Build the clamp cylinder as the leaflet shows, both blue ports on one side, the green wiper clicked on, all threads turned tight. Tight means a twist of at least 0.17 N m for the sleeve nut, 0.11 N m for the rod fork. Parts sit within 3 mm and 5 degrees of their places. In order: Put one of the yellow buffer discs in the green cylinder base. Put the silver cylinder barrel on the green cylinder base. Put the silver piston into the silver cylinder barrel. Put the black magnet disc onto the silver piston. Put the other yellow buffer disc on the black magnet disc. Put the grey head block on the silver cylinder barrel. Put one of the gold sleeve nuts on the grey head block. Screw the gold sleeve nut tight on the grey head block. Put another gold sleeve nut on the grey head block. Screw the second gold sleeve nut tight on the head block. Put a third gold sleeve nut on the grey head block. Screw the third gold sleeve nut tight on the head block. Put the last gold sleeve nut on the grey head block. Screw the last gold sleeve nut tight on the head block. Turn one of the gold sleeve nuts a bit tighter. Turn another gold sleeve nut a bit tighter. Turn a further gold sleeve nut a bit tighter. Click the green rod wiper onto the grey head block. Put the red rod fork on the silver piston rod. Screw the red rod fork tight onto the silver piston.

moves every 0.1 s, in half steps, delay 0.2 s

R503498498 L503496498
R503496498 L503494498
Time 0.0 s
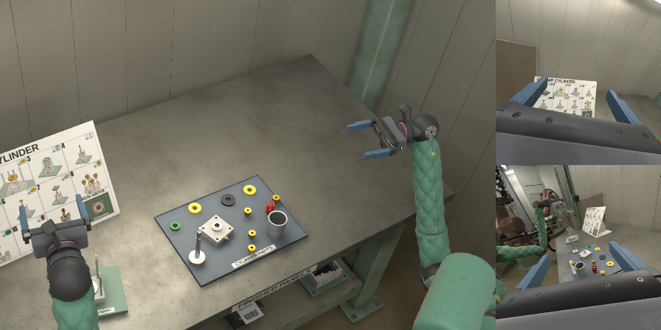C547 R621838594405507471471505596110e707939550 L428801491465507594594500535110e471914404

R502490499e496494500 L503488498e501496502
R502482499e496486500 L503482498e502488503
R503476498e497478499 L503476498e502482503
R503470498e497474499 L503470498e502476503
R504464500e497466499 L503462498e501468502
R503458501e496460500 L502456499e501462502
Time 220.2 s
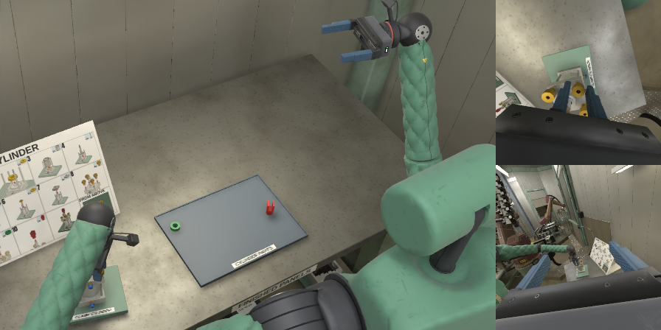C547 R582743579405507471471505596110e669844535 L451877496500600500505500400029e434820371

L503498499499382502500
L504498498499386502471e536556511
L504496498502426501500
L501496498502470501500
hold
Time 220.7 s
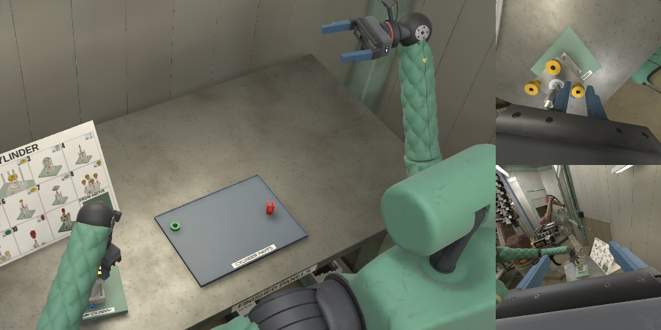C547 R582743579405507471471506596110e669844535 L451877496500600500588500453022e441832370

hold
hold
L503496499499550502500
L503496499499598502500
L503496499500616500500
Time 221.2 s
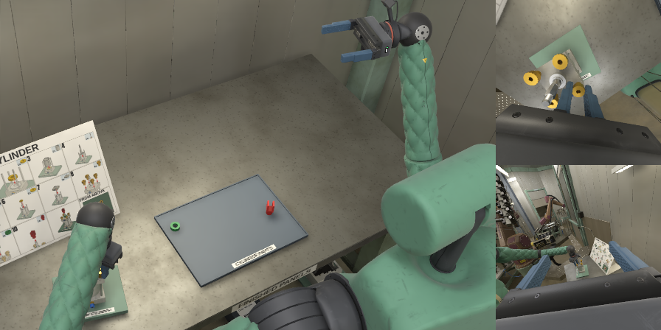C547 R582743579405507471471505596110e669844535 L451877496500600500584500446021e440830370

L503496499500618500500
L504496498500616500500
L504496498500614500500
L504496498500614500500
L504496498500612500500
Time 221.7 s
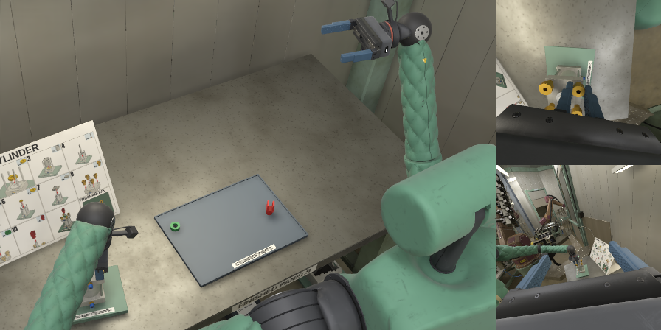C547 R582743579405507471471506596110e669844535 L451877496500600500492500400021e432818371

L504496498500612500500
L504496498500612500500
L504496498500614500500
L504496498500614500500
L504496498500612500500
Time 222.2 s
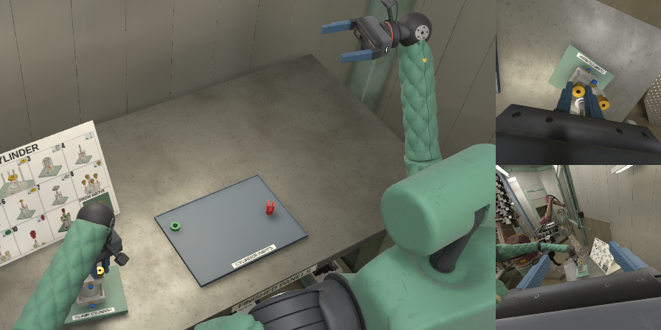C547 R582743579405507471471506596110e669844535 L451877496500600500409500458021e428809372

L504496498500612500500
L504496498500614500500
L504496498500612500500
L503496499500614500500
L501496498500612500500
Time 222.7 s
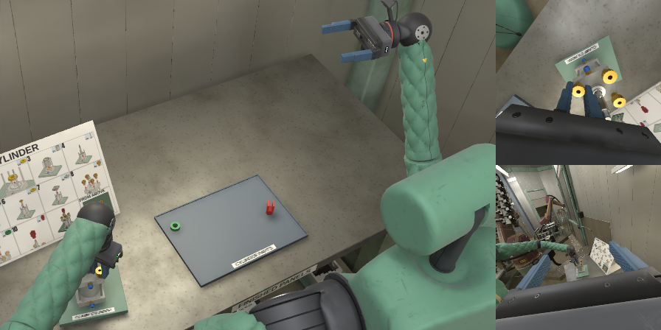C547 R582743579405507471471506596110e669844535 L451877496500600500418500558021e426803374

L501496498500612500500
L501496498500614500500
L503496499500614500500
L503496499500612500500
L501496498500612500500
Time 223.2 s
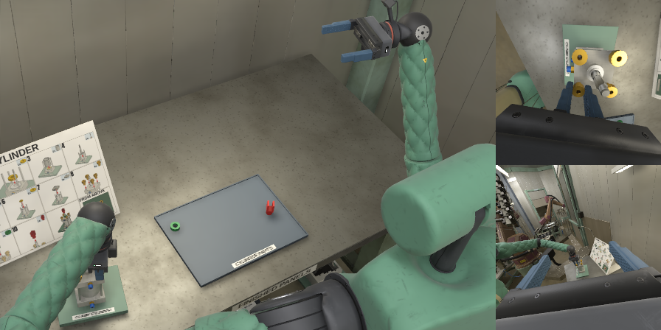C547 R582743579405507471471506596110e669844535 L451877496500600500510500600021e424799375

L501496498500614500500
L501496498500614500500
L503496499500614500500
L503496499500608500510
L503496499500570500507
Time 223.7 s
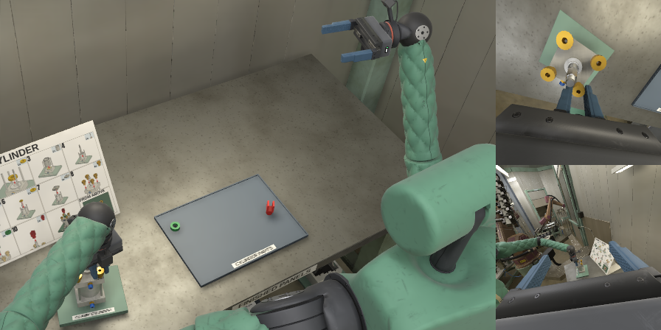C547 R582743579405507471471506596110e669844535 L451877496500600500591500541021e423796376

L503496499500528500500
hold
hold
hold
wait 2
L501496498500454500500
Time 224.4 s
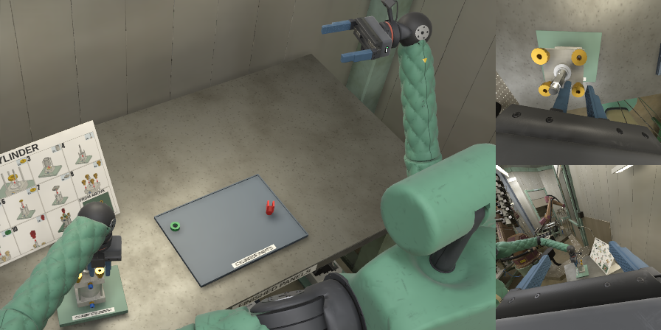C547 R582743579405507471471505596110e669844535 L451877496500600500599500510028e422795376

L501496498500406500500
L504498498500388500500
L504498498500388500500e505516508
L501496498500386500500
L501496498499388502500
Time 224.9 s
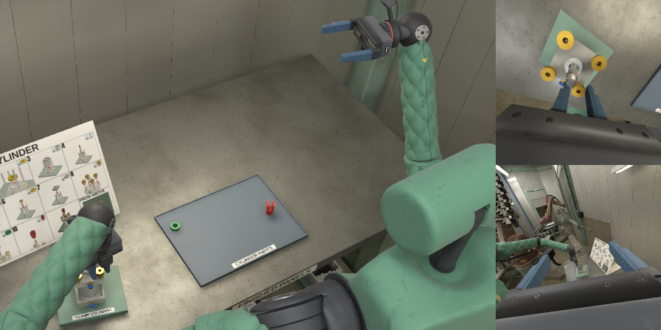C547 R582743579405507471471506596110e669844535 L451877496500600500565500576028e423797375

L504498498499388502500
L503496499500390500500
L501496498500388500500
L501496498500386500500
L503498499500388500500
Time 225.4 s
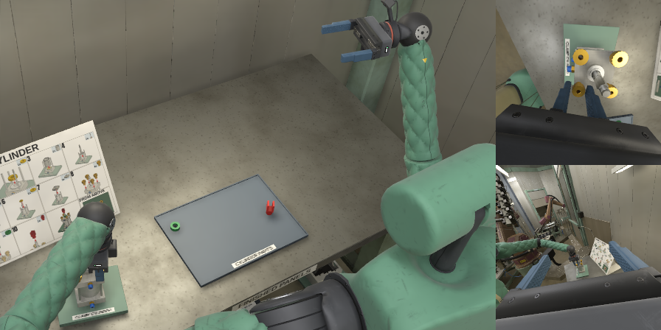C547 R582743579405507471471506596110e669844535 L451877496500600500456501590028e424800374

L503496499499388502500
L503496499499388502500
L503496499500388500500
L504498498500388500500
L502498497500386500500
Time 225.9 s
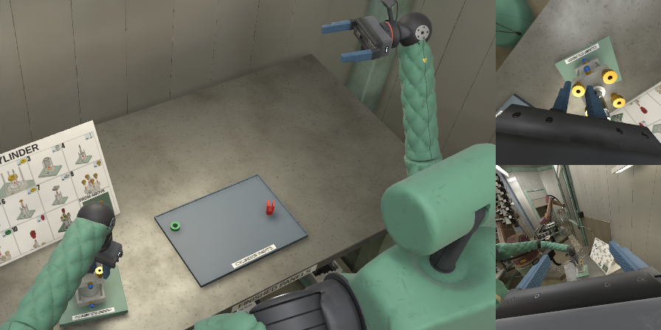C547 R582743579405507471471506596110e669844535 L451877496500600500402500518028e426805373

L501496498500388500500
L501496498500388500500
L503496499499388502500e513532509
L503498499499388502500
L503496499500388500500
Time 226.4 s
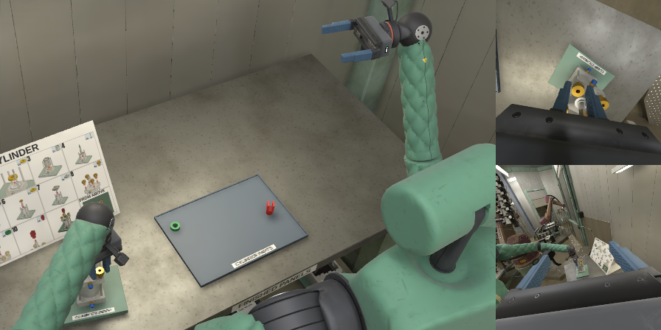C547 R582743579405507471471505596110e669844535 L451877496501600500436500423028e429812372

L503498499500386500500
L503496499500386500500
L501496498501386503500
L502498497499382502500
L504498498500380500500
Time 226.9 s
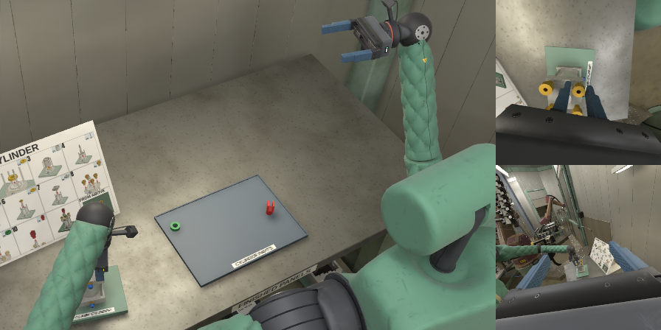C547 R582743579405507471471506596110e669844535 L451877496500600500535500406028e435821371

L503498499500388500472
L503496499499426502500e523538513
hold
L501496498502496501500
hold
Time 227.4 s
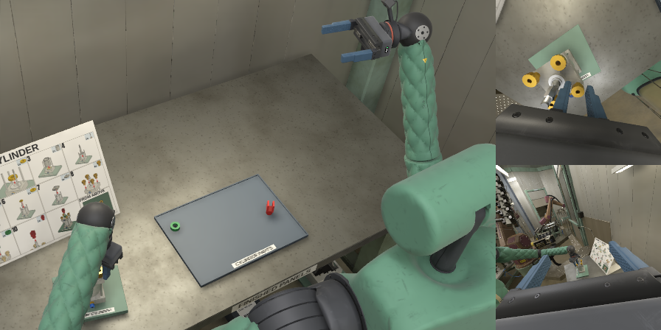C547 R582743579405507471471506596110e669844535 L451877496500600500591500458021e441831371

hold
hold
hold
L503496499500550500500
L503496499500598500500
L503496499499618502500
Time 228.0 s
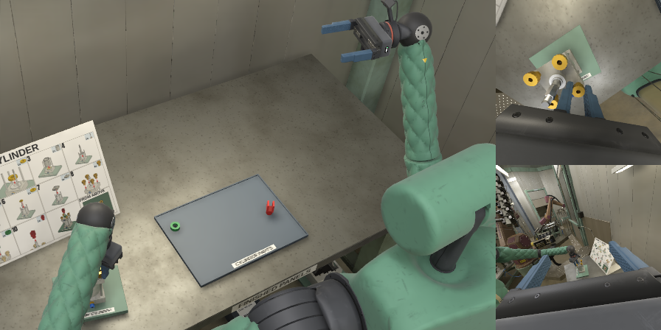C547 R582743579405507471471505596110e669844535 L451877496500600500578500437021e440829370

L501496498499618502500
L501496498500618500500
L501496498500616500500
L501496498500614500500
L503496499500612500500
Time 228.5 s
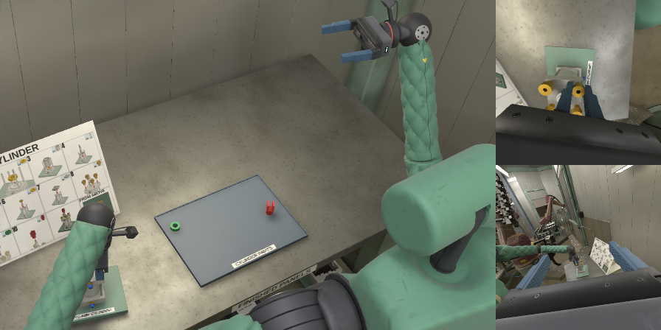C547 R582743579405507471471506596110e669844535 L451877496500600500491500400021e432817371

L503496499500612500500
L503496499500612500500
L503496499500614500500
L503496499500614500500
L503496499500612500500
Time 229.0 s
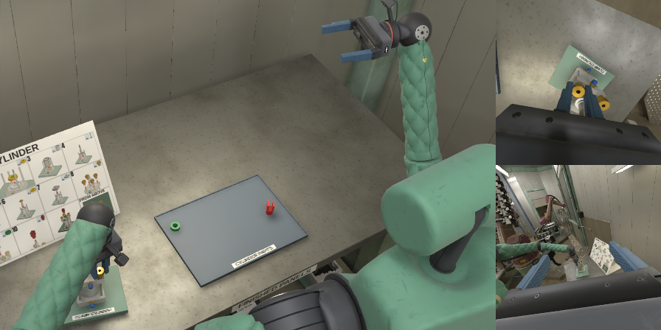C547 R582743579405507471471505596110e669844535 L451877496500600500409500459021e428809373

L503496499500614500500
L503496499500612500500
L503496499500614500500
L503496499500614500500
L503496499500614500500
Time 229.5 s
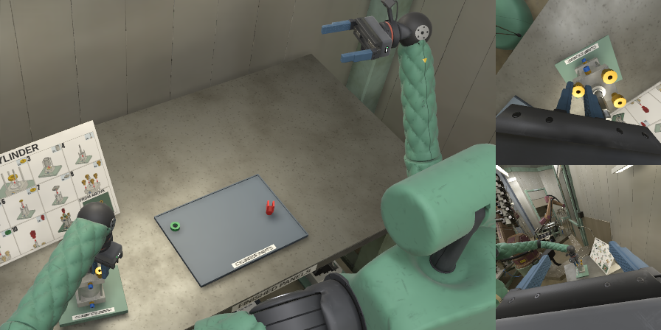C547 R582743579405507471471505596110e669844535 L451877496500600500419500558021e425803374

L503496499501614498500
L503496499500610500500
L504496498500614500500
L503496499500614500500
L503496499500612500500
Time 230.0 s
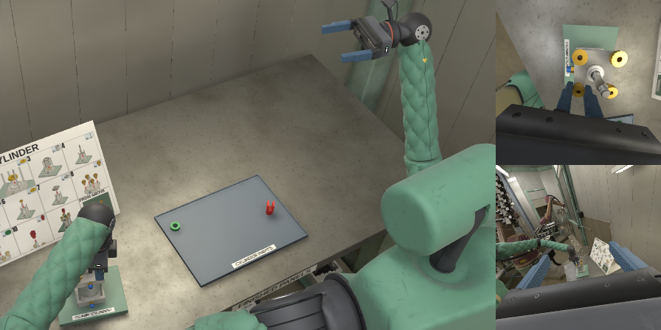C547 R582743579405507471471506596110e669844535 L451877496500600500511500599021e424799375

L504496498500612500500
L504496498500612500500
L504496498500614500500
L503496499500608500510
L503496499500570500507
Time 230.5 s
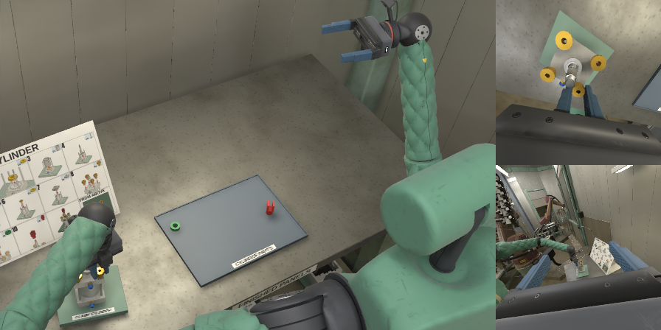C547 R582743579405507471471506596110e669844535 L451877496500600500592500540021e422795376

L503496499500526500500
hold
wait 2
L502496497
hold
L501496496
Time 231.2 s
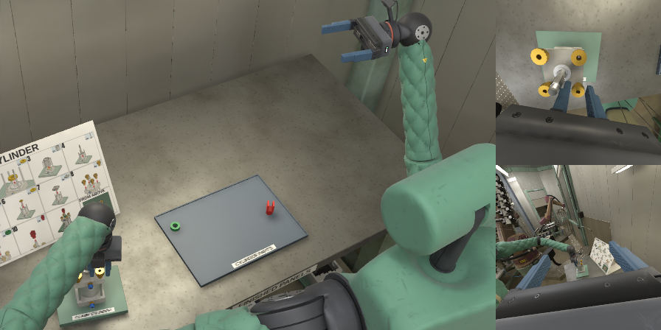C547 R582743579405507471471506596110e669844535 L451877496500600500600500510028e422795376

hold
hold
hold
L503496499500454500500
L503496499500408500500
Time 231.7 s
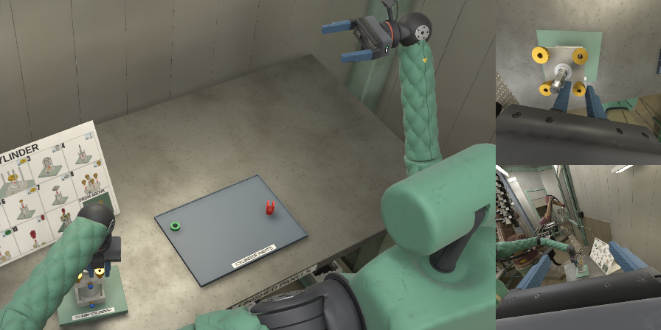C547 R582743579405507471471505596110e669844535 L451877496500600500600500510028e422794376

L503498499500390500500
L501496498500390500500e505516508
L502496497500388500500
L502496497499390502500
L503498499499390502500
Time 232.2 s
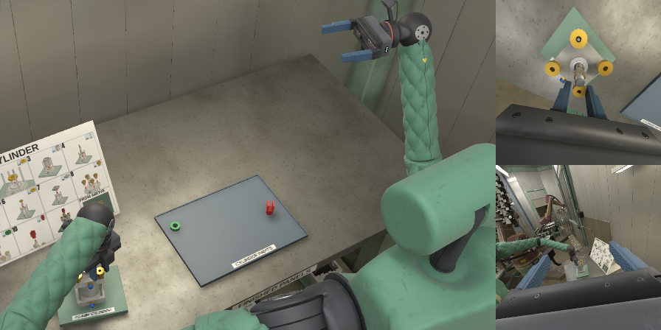C547 R582743579405507471471505596110e669844535 L451877496500600500549500587028e423796375

L502496501500388500500
L503498499500388500500
L501496498500388500500
L502496497500390500500
L504496498499388502500
